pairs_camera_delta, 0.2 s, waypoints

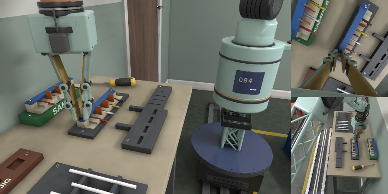R -170 35 546, 2 89 46, 100 -3 3, 14. Base. Camera 336, -2 -89 -46

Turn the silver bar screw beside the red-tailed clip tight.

position x=+1 y=+0 z=+0 rotation rx=-0.4 ry=-18.2 rz=-9.4 | base forward=+0 left=+0 turn_left=+0.0
